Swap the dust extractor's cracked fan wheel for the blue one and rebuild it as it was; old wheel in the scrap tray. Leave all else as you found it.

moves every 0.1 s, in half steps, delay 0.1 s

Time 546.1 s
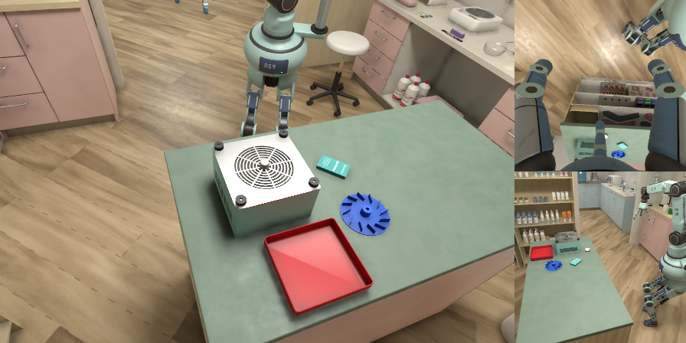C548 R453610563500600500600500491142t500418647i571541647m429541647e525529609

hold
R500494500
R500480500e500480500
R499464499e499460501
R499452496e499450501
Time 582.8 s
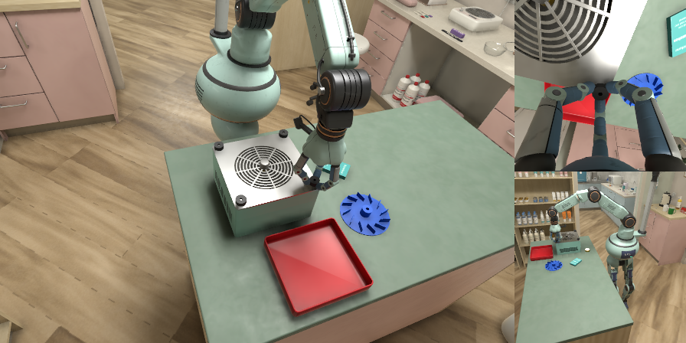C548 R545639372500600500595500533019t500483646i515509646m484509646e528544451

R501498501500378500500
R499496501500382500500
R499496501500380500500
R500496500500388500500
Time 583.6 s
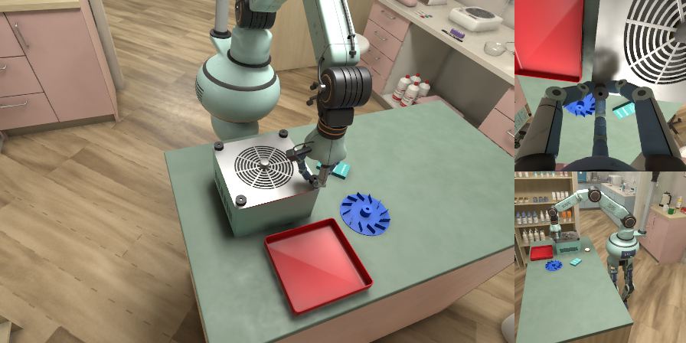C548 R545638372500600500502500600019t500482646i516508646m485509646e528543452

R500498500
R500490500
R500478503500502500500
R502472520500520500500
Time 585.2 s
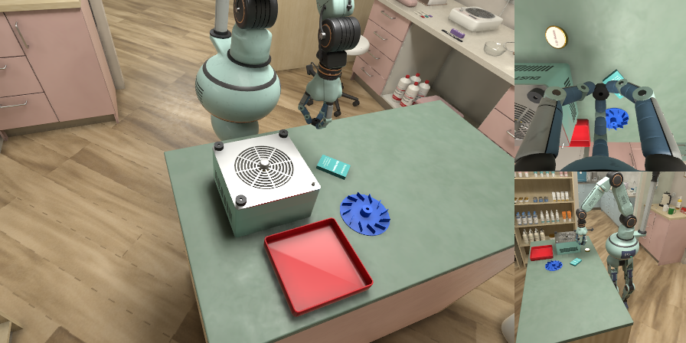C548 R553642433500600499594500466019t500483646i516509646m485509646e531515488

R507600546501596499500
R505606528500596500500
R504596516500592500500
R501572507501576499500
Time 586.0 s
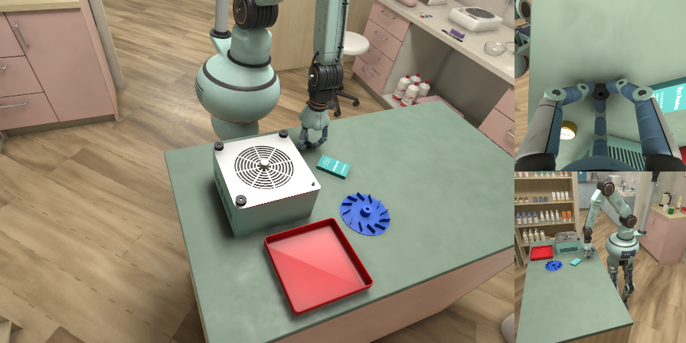C548 R554672441500600500525500403020t500483646i516509646m485509646e542529473

Rt500499500i501501500m499501500
Rt500497500i503502500m497502500
Rt500495500i504502500m496502500
Rt500492500i507504500m493504500
Rt500492501i507505501
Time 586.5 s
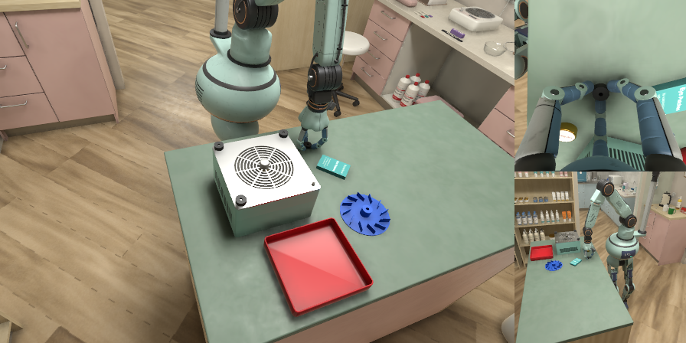C548 R554672441500600500525500403028t500478646i519511646m481511646e542529473

Rt500493501i507505501m496502501
Rt500495501
hold
Rt500497500
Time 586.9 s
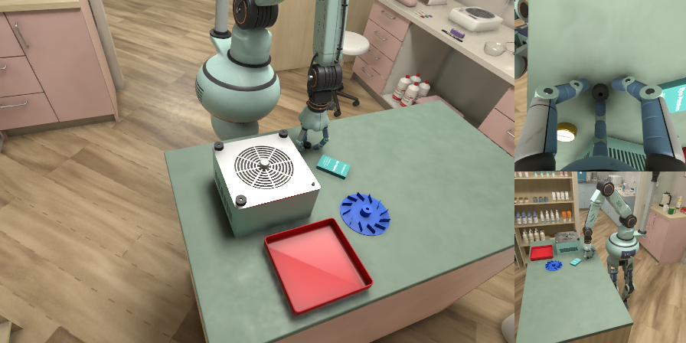C548 R554672441500600500525500403041t500471647i525515647m477513646e542529473

Rt500503499i496497499m504497499
Rt500510497i488493496m511494496
R500500500t500515495i482490492m516490492
R500490500t500499501i501501501m496502501
R500476500500502500500i507504503m491505503
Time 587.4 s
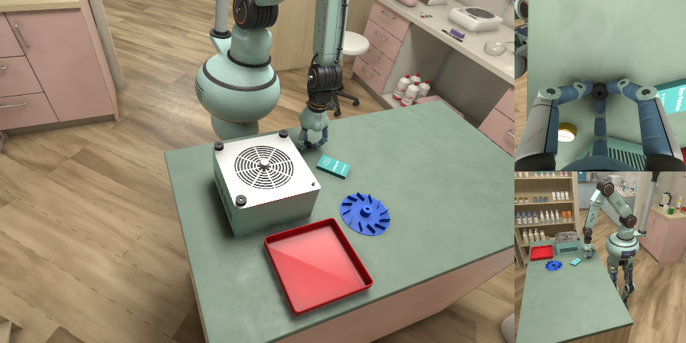C548 R554671441500600500525500403022t500479644i516509643m485508643e542528473

R499462501500516500500t500492503i509505504m489507504
R499448499500538500500t500497501i505503502m495504502
R497434497501568501500i501501500m499501500
R496422498501592501500t500501500i499499500
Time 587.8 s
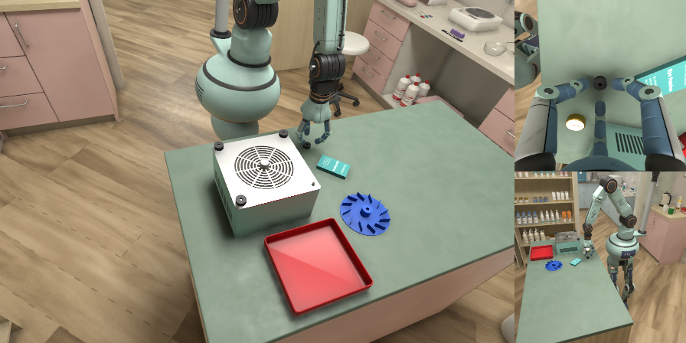C548 R554660441500600500497500400040t500472647i524514647m476514647e537522481

R493416495500602500500t500505499i494496498m506496498
R492414491500606500500t500503500i498498500m502498500
R489416488500608500500t500505498i494496497m506497498
R484418485500606500500t500499500i500501500m499501500
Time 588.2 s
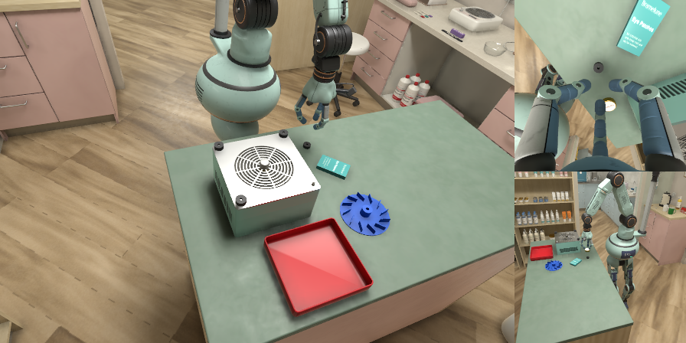C548 R552642439500600500427500431031t500476646i520511646m480512646e530514492

R477420478500606500500t500499501i501501501m499501501
R467426470501606501500t500498501
R456446459501606501500
R447464448500606500500
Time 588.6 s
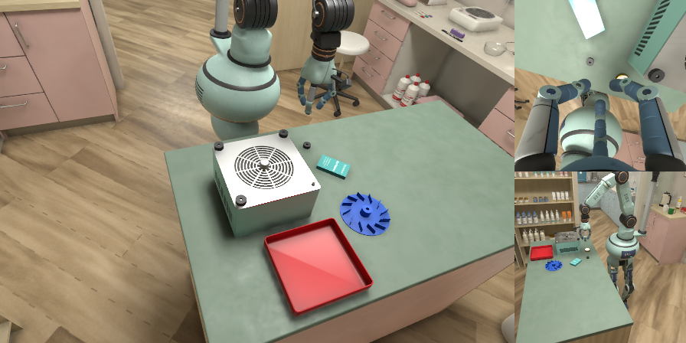C548 R546626433500600500400500503033t500475647i521512647m478513647e523510498

R441484442500606500500
R437500441500606500500
R439512442500608503500
R450522451500600503500
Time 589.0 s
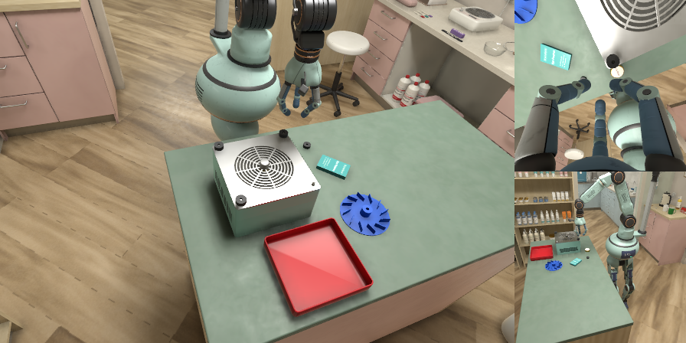C548 R533625420500600501432500573034t500475647i521512647m478513647e520512490

R469534469499578501500
R489540488499548501500
R500528500499522501500
hold
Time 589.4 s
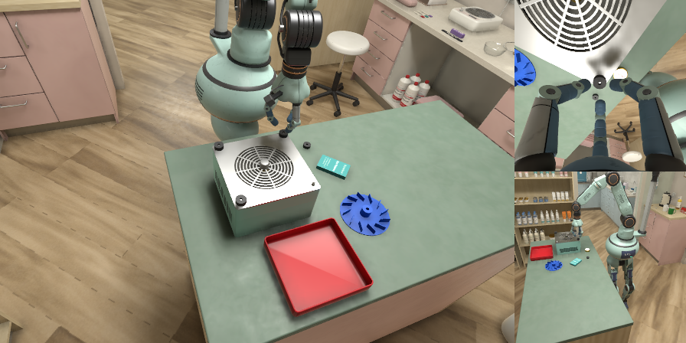C548 R528632416500600500467500594034t500475647i521512647m478513647e520515484

hold
hold
R500500500
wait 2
R500516500
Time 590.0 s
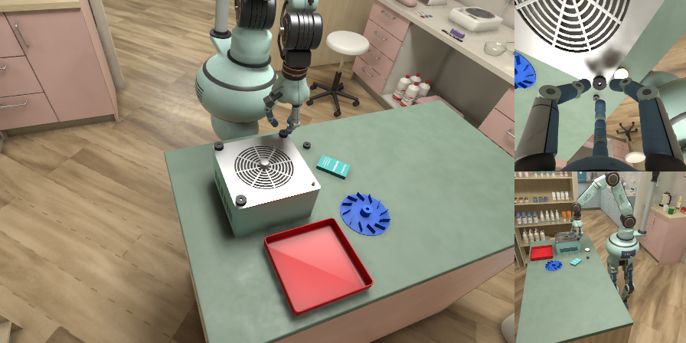C548 R529632416500600500467500594034t500475647i521512647m478513647e520515484

R501532499
R501536499
R500530500
R501516501
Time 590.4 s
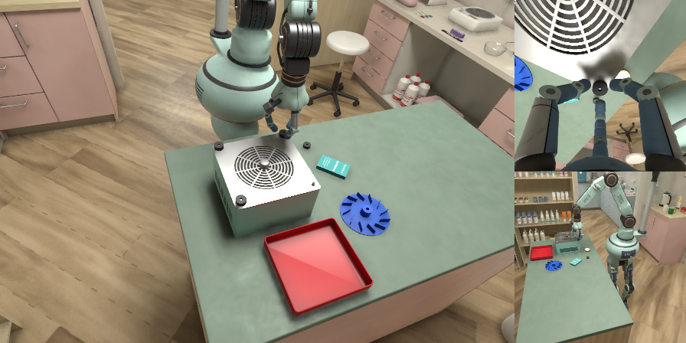C548 R529639416500600500467500594034t500475647i521512647m478513647e520517480

hold
R500500500
Rt500505500i495497500m505497500
hold
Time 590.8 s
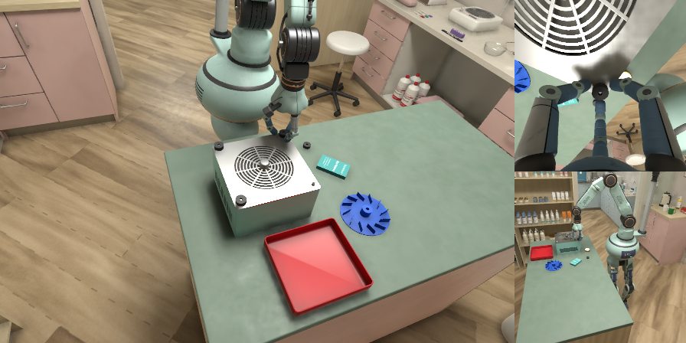C548 R529640416500600500467500594030t500477647i520511647m480512647e521517480

Rt500505500i495497500
Rt500505500i495497500m505497500
Rt500505500i495497500m505497500
Rt500501499i498499499m501499499
Rt500505497i492495496m507496496
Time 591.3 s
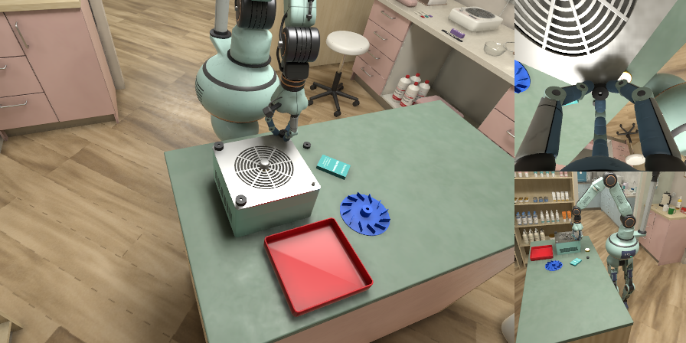C548 R529640416500600500467500594022t500481647i516509648m484510648e521517480

Rt500510495i486492492m513492492
Rt500514493i483490489m517490490
Rt500513494i483490490
hold
Ri484491491
hold
R500498500500492500500
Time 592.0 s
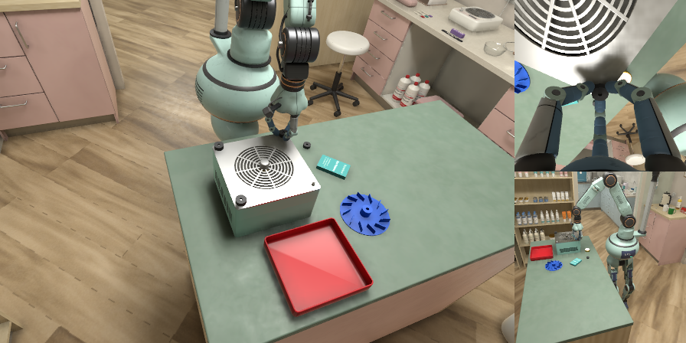C548 R529640416500600500467500594019t500482646i515508646m484509646e521517479

R500498500500450500500
R500498500500406500500
R500498500500384500500
R500498500501378499500
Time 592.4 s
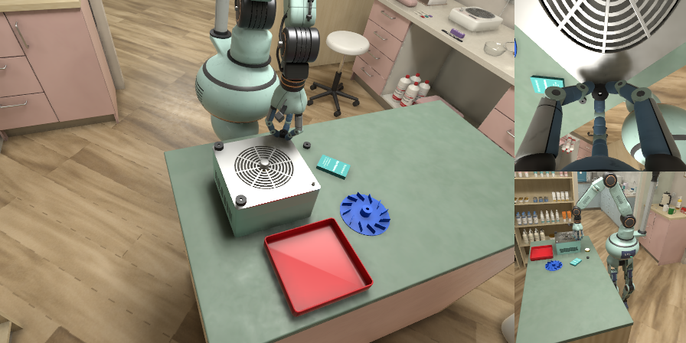C548 R529640416500600500421500561019t500482646i514509646m484508646e521517479

R500498500501378499500
R500498500500382500500i485490491m517493491
R500498503500382500500
R499498501500380500500
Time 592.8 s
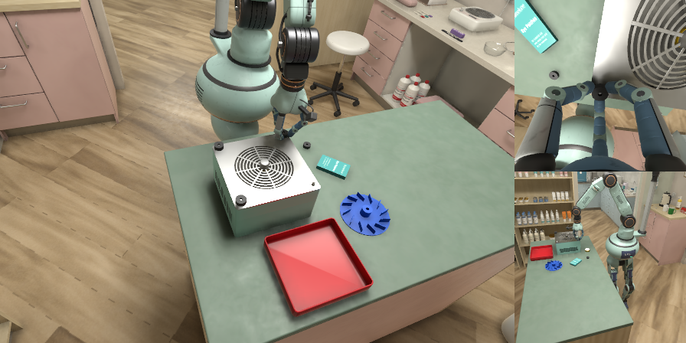C548 R529640416500600500406500465019t500482646i515509646m484509646e520517479

R499498501500380500500
R500498500500382500500
R500498500500380500500
R499498501500380500500
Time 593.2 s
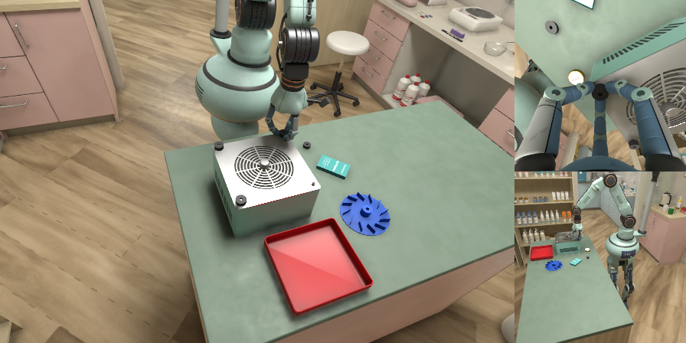C548 R529640416500600500459500409019t500482646i515508646m485509646e520517480

R499498501500382500500
R500498500500382500500
R500498500500380500500
R500498500500380500500
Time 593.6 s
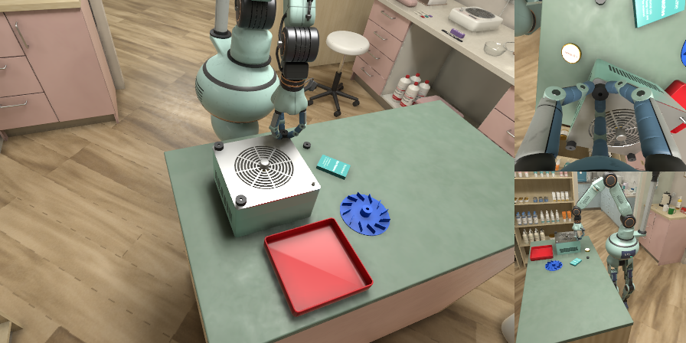C548 R529640416500600500545500411019t500482646i515509646m485509646e520517480

R500498500500380500500
R500498500500382500500
R500498500500380500500
R500498500499378501500
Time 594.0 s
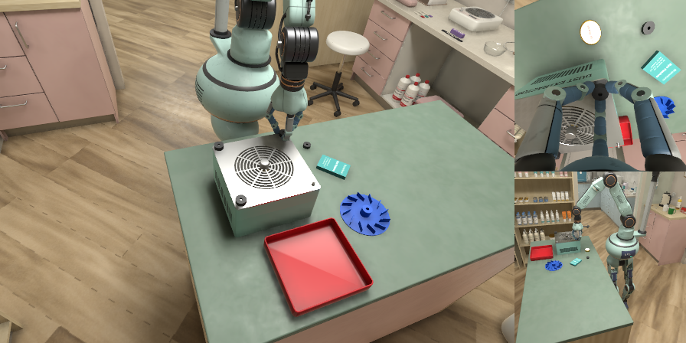C548 R529640416501600500600499491019t500482646i515509646m485509646e520517479

R500498500499378501500
R500498500500382500500
R500498500500378500500
R500498500500378500500t500509496i488492493m513494494
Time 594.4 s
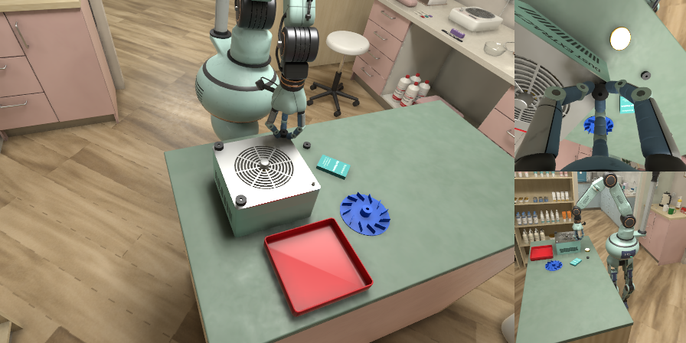C548 R529640416500600500577500564019t500482646i515509646m485509646e520517480

R500498500500380500500t500503499i496497498m504498498
R500498500500394500500t500499500i501501500m499501500
R500500500500480500500t500497500i503502500m497502500
R500500500500568500500t500495500i504502500m496502500
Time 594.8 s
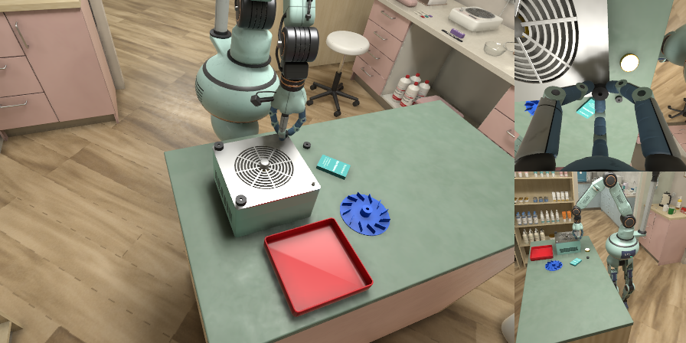C548 R529640416500600500528500596024t500480646i517510647m483510647e520517479

R500500500500612500500m497502500
R500500500500620500500t500498500
R500500500500622500500i502501500
R500500500500620500500i502501500m499501500
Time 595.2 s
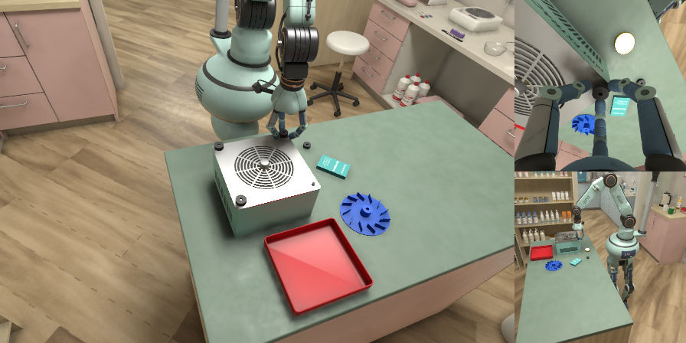C548 R529639416500600500592500540030t500476646i520511647m480512647e520517480

R500500500500618500500t500499500
R500500500500620500500
R500500500500618500500
R500500500500620500500
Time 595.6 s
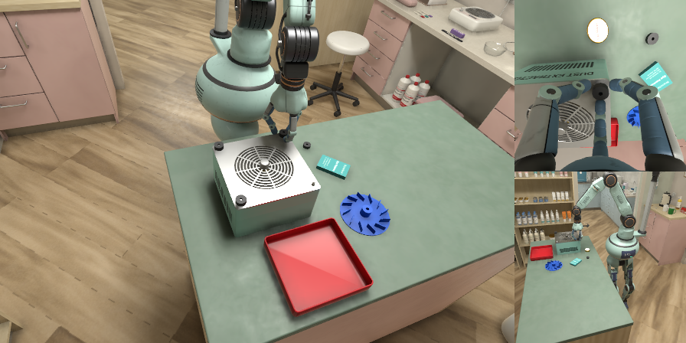C548 R529639416500600500589500455033t500476646i521512647m479512647e520517480

R500500500500620500500
R500500500500618500500
R500500500501622499500
R500500500500622500500
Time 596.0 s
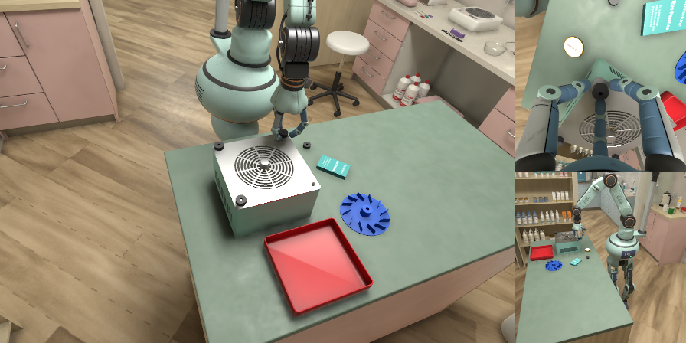C548 R529639416500600500520500402033t500476646i521512647m479512647e520517480

R500500500500620500500
R501500501499618499500
R500500500500620500500
R500500500500620500500
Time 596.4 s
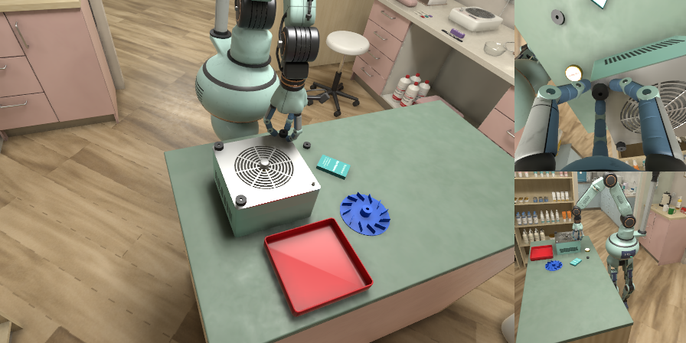C548 R529639416500600500428500431033t500476646i521512647m479512647e520517480

R500500500500620500500
R500500500500622500500
R500500500500620500500
R500500500500618500500
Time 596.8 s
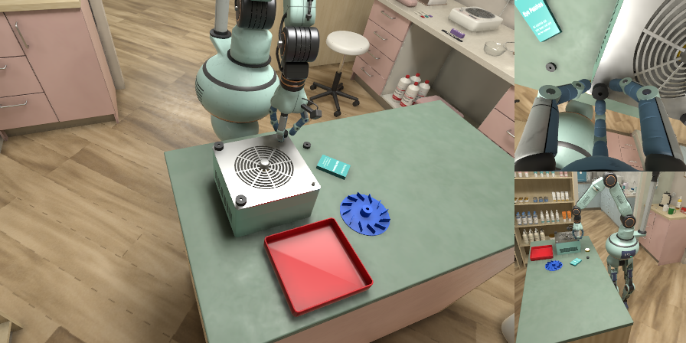C548 R529640416500600500400500502033t500476646i521512647m479512647e520517479

R500500500500620500500
R500500500499620501500t500505500i495497500m504497500
R500500500499620501500
R500500500500614500500m504497500
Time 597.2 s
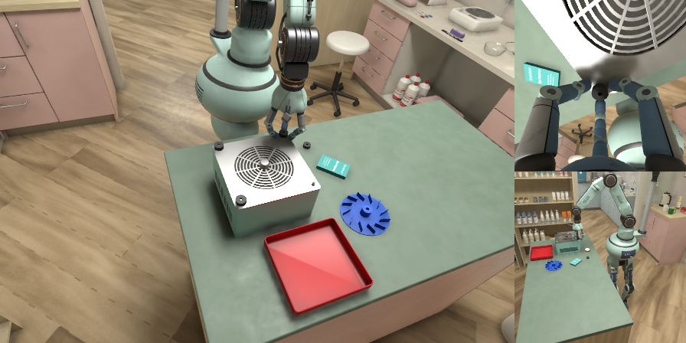C548 R529640416500600500440500580026t500479646i518510647m481511647e520517480

R500500500500570500500t500505500i495497500m505497500
R500500500500524500500t500505500i495497500m505498500
Rt500501500i498500499m501499499
Rt500504498i492497496m507496496
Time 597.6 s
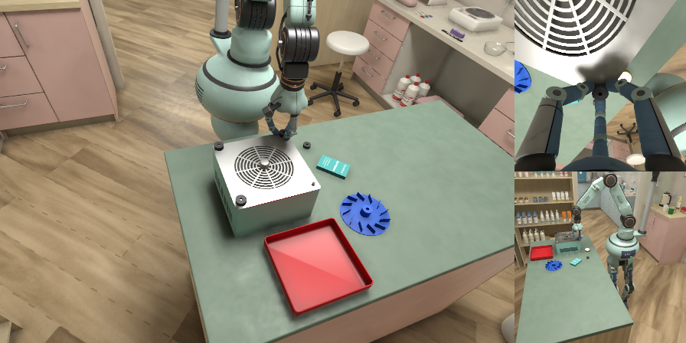C548 R529639416500600500467500595022t500481647i517508648m484510648e520517480

R500502500500490500500t500509495i486493492m513492492
R500500500500450500500t500513493i482491489m517490490
R500498500500406500500t500512494i483491490
R501498501500386500500
